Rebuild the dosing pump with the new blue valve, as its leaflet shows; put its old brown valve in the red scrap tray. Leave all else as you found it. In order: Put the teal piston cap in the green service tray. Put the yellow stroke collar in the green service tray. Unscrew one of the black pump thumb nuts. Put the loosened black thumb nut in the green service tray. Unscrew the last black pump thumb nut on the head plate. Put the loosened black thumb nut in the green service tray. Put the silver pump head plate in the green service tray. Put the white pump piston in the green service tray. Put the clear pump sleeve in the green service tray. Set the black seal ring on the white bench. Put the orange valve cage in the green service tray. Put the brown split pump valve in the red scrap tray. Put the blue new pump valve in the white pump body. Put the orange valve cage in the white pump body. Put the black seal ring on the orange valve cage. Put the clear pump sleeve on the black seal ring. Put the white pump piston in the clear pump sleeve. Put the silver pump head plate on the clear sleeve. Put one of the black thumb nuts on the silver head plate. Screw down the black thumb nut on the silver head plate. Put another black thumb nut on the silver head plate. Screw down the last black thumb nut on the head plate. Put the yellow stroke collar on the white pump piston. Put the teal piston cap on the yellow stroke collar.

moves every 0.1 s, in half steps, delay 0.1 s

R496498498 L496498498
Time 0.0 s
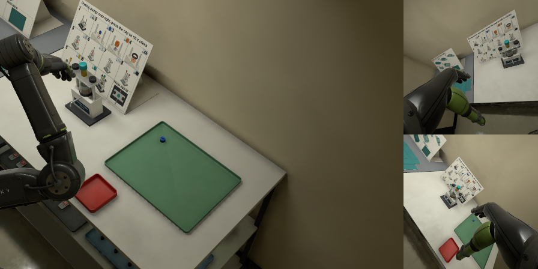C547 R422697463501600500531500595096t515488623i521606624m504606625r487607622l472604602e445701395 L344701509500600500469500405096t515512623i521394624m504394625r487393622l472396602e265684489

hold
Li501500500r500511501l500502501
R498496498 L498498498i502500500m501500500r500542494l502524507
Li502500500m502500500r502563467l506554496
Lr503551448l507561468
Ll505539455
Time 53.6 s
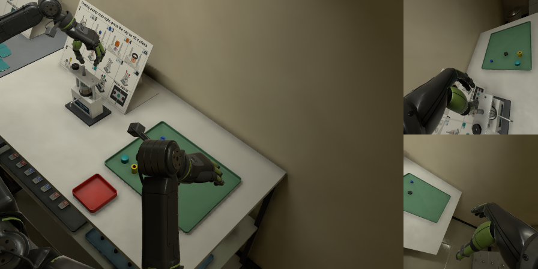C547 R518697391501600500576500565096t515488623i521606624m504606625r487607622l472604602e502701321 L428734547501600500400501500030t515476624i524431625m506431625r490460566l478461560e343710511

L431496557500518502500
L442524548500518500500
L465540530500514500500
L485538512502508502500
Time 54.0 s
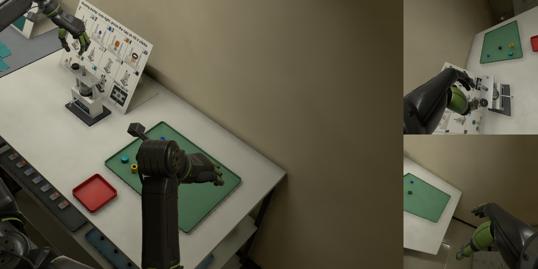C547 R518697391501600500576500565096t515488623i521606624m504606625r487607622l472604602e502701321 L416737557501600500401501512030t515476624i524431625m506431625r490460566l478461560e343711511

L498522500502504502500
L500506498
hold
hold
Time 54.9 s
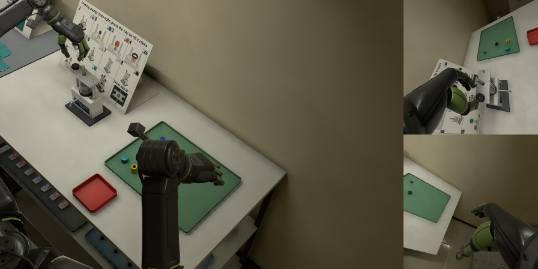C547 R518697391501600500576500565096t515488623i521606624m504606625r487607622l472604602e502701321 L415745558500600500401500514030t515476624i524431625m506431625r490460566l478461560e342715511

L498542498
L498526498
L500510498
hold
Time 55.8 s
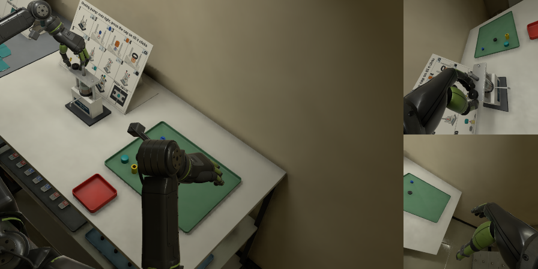C547 R518697391501600500576500565096t515488623i521606624m504606625r487607622l472604602e502701321 L415754558500600500401500514024t516473624i524434625m506434625r490460566l478461560e341717510

Lt499496500i500505500m500505500
Lt499501500m500501500
Lt500499500i499500500
Lt501492498i499503499m500504498r500500499l500500499
Lt502484496i499506498m500508497r500500497l501500497
Lm500507497
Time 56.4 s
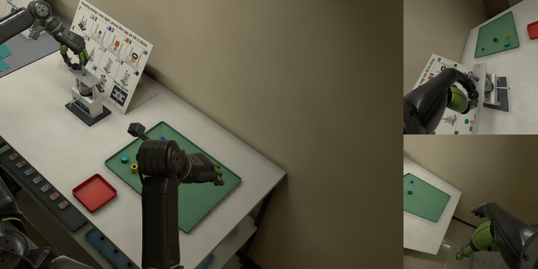C547 R518697391501600500576500565096t515488623i521606624m504606625r487607622l472604602e502701321 L415754558500600500401500514020t515471624i524436625m506437625r490460565l479461558e341717510

Li499507498m500508497r500500497
L500496496500492500500t501486496r500500497l500500498
L500496496500476500500t501485496i499508498l500500498
L498498498500454500500r500500497l500500498e459492490
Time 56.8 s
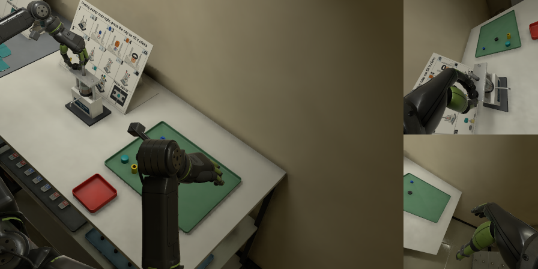C547 R518697391501600500576500565096t515488623i521606624m504606625r487607622l472604602e502701321 L415754558500600500400500501019t514471624i524437625m507437625r491460561l479461555e339717510

L498498498500430500500r500500497l501499498
L498498498500416500500t503483495m499509497l500499498
L498498498500412500500t503481494i498509497m499510496r499499498l500499498
L498498498500414500500r499499498l500499498
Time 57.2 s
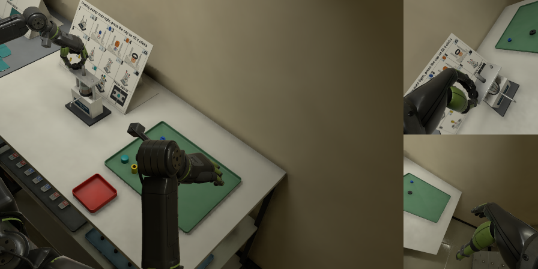C547 R518697391501600500576500565096t515488623i521606624m504606625r487607622l472604602e502701321 L415754558500600500418500443018t515470624i524437625m506437625r490459558l479459553e330715507

L498498498500412500500i498510497m500511496
L498500498500406500500r500499499l500499499
L498500498500400500500e542498514
L498500498500396502500
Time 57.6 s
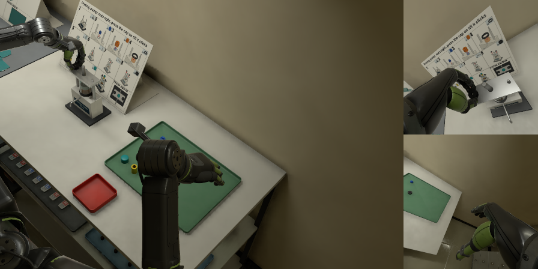C547 R518697391501600500576500565096t515488623i521606624m504606625r487607622l472604602e502701321 L416754558501600500475500403018t515470624i524436626m507437625r490459557l478458551e334715508

L498500498498392502500t503482494r500499499
L498500498498392502500e594498517
L498500496500412502500
L498500496500454502500
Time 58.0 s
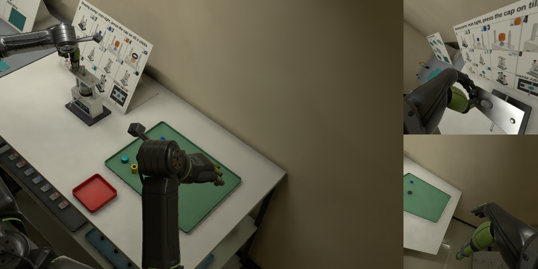C547 R518697391501600500576500565096t515488623i521606624m504606625r487607622l472604602e502701321 L416753558501600501539500408018t516470624i524437626m507437625r490458556l478458551e351715512

hold
hold
hold
L498500496498510502500t501489497i499506498m500505498
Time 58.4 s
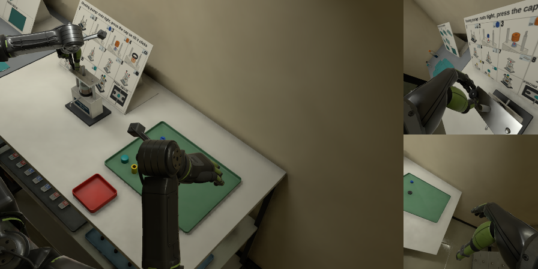C547 R518697391501600500576500565096t515488623i521606624m504606625r487607622l472604602e502701321 L415753558501600501544500410018t517470624i524437626m506437625r490458556l478458551e352715512

L498500496498524502500t500499500i500501500m500501500
L498500496498548500500t499502500i500498500m500498500
L498500498500568500500t499504500i500496500m500496500
L498500498500578500500t498507500i500494500m500492500r500501502l500501501
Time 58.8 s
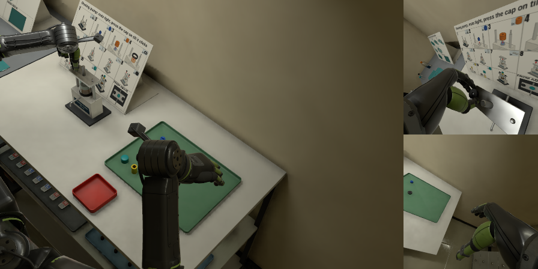C547 R518697391501600500576500565096t515488623i521606624m504606625r487607622l472604602e502701321 L415754558500600500513500401023t517472624i524434626m506435625r490458556l478458551e344715511

L500500498500582500500i499494500m500492500r500501504l500502503
L500498498500580498500t499503500i499497500m500495500l501503504
L500496500500574498500m500499500r500501506l501501505
L501494514502546498500m500501500e479494494
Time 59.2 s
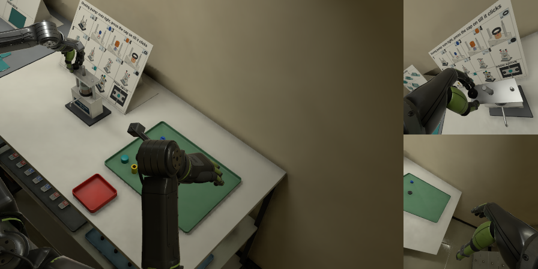C547 R518697391501600500576500565096t515488623i521606624m504606625r487607622l472604602e502701321 L415754558500600500455500411034t516478624i523428626m506428626r490459561l479461556e332716508

L504496524500516498500r500500504l500500503
L513498511r500500502
L520498496r500500502l500500502
L529498487502500500500t500494500
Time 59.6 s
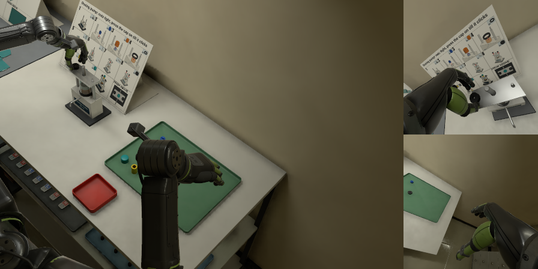C547 R518697391501600500576500565096t515488623i521606624m504606625r487607622l472604602e502701321 L418754560500600499449500414039t513482625i523429626m506429625r490460565l479461559e334715509

L530498481t502493500
L512498459t502492500
L484498443t501497500
L467496469t500501500
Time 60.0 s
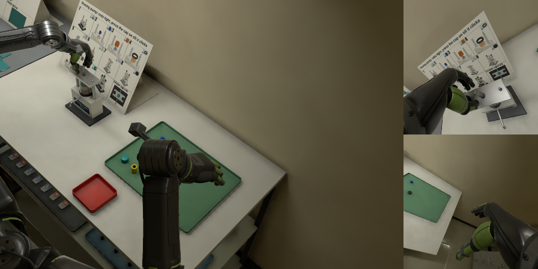C547 R518697391500600499576500565096t515488623i521606624m504606625r487607622l472604602e502701321 L420754552500600500449500414032t515475625i523429626m506429625r490460566l479461560e333715508

L463496508
L460498526
L453500529m498505499
L448500523m498509498
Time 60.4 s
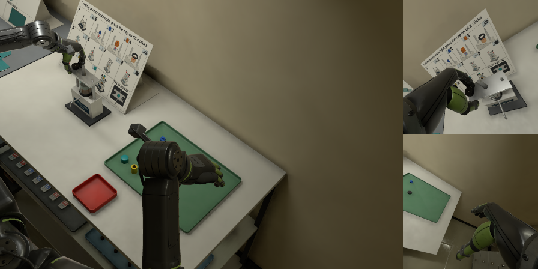C547 R519697390500600500576500565096t515488623i521606624m504606625r487607622l472604602e502701321 L414754555501600501448501415038t515477625i524425626m507424627r490460566l479461560e328715506

L452500521i499504499m499508498
L487500531i499509499m500502499
L530498541i500506499m500499500
L546498522i500501500
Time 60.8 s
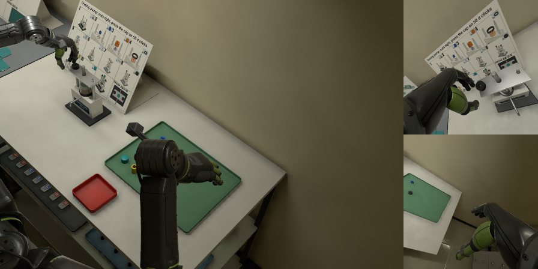C547 R517697390501600500576499565096t515488623i521606624m504606625r487607622l472604602e502701321 L411754563500600500449500414032t515477625i524430625m506431625r490460566l479461560e329715507

L539498492i500499500
L528496479e513492505
L526496477t504499500m500499500e515492505
L532496481t507496499e525498508
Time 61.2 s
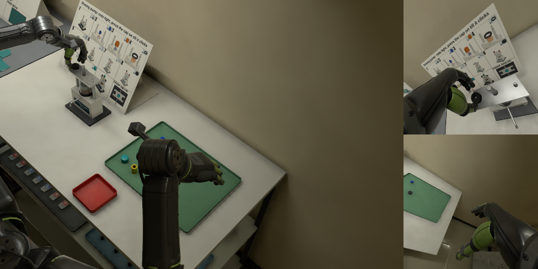C547 R517697391501600500576500565096t515488623i521606624m504606625r487607622l472604602e502701321 L418754560500600500449500414038t510482625i524429625m506429625r490460566l479461560e334715508

L536498478t508494499e523506506
L514498458t507492499e496504498
L486498443t502497500e469498491
L467496471t499500500
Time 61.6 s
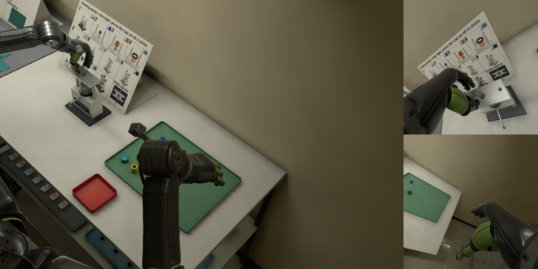C547 R519697391500600499576500565096t515488623i521606624m504606625r487607622l472604602e502701321 L421754552500600501449500414031t518475624i524429625m506429625r490460566l479461560e333715508

L460498506t498502500
L460498524t498501500
L453500529m499505499
L448502523m498509499
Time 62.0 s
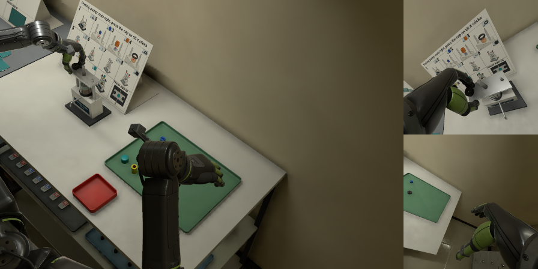C547 R518697390500600500576500565096t515488623i521606624m504606625r487607622l472604602e502701320 L414754555501600501448501415037t516477624i525426626m507424626r490460566l479461560e328714506

L452500521m499509498
L487500531i498509499m500503499
L528498541m500499500
L544500522i500501500
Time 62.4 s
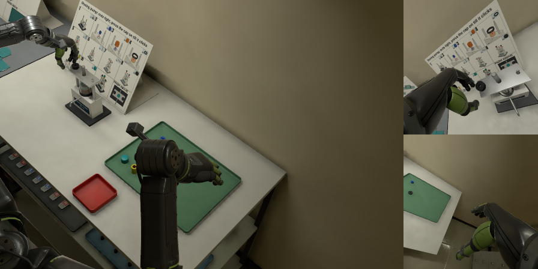C547 R517697390501600500576499565096t515488623i521606624m504606625r487607622l472604602e502701321 L411754563500600500449500414031t515477624i523430625m506431625r490460566l479461560e329715507

L539498492i500499500
L528496479
L524496476
L506496477t506497500
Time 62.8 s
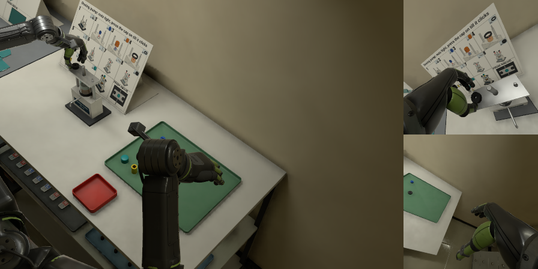C547 R518697391501600500576500565096t515488623i521606624m504606625r487607622l472604602e502701321 L417754560500600500449500414036t510481624i524429625m506430625r490460566l479461560e334715508

L488496479t507495500
L485498487t505496500
Lt501499500
Lt499500500
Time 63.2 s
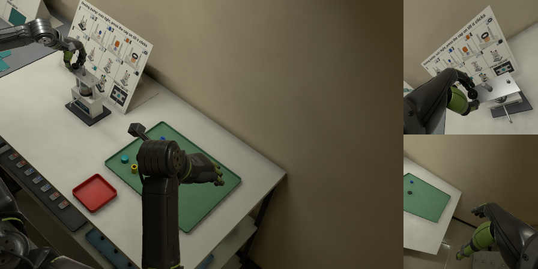C547 R518697391501600500576500565096t515488623i521606624m504606625r487607622l472604602e502701321 L416754558500600500449500414032t517476624i524429625m506430625r490460566l479461560e331715508

Lt498501500
hold
hold
L501496512
L506496523
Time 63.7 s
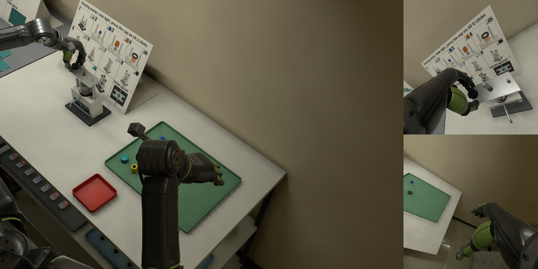C547 R518697391501600500576500565096t515488623i521606624m504606625r487607622l472604602e502701321 L415754559500600500449500414032t515477624i524429625m506430625r490460566l479461560e332715508

L513498513
L520498496
L529498487t501494500e519494506
L532498481t503492500
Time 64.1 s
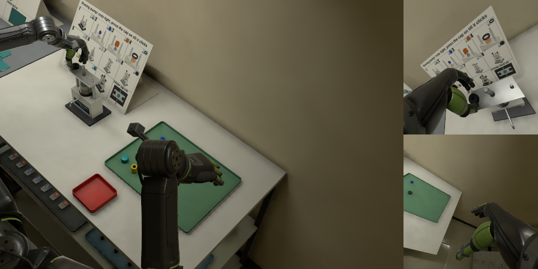C547 R518697391501600500576500565096t515488623i521606624m504606625r487607622l472604602e502701321 L419754560500600500449500414038t513483625i524429625m506430625r490460566l479461560e336715509

L512498459t503491499
L486498441t501496499
L467496469t500501500
L463498508
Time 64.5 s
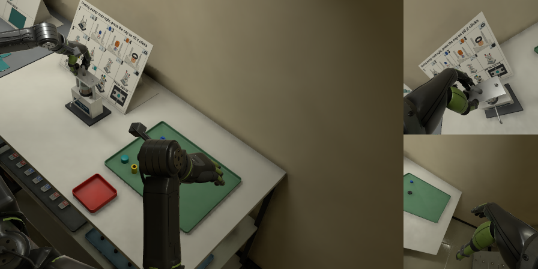C547 R518697390501600500576500565096t515488623i521606624m504606625r487607622l472604602e502701321 L418754552501600501448501415032t515476624i524429625m507428626r490460566l479461560e331715508

L460500526
L453502529
L448502521m499508499
L452500521m499507499
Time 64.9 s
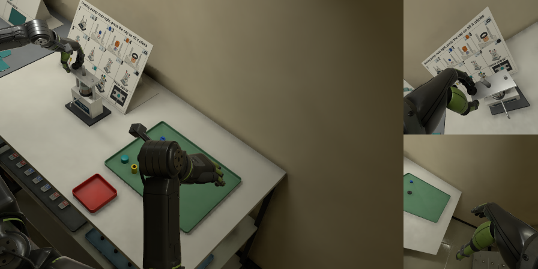C547 R518697391500600500576500565096t515488623i521606624m504606625r487607622l472604602e502701321 L411754557501600501448501414036t515477624i525422626m506428625r490460566l479461560e326714506

L487500533i498508499m500502499
L528498541i499506499m500499500
L544498520i500501500
L539498490
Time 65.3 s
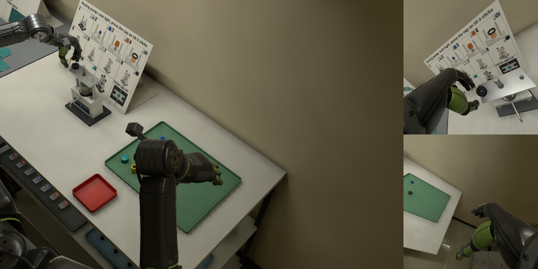C547 R518697391501600500576500565096t515488623i521606624m504606625r487607622l472604602e502701321 L413754563500600500449500414032t515477624i523430625m506430625r490460566l479461560e332715508

L528496479
L528496477
L532496481t506496500
L534498481t507494500
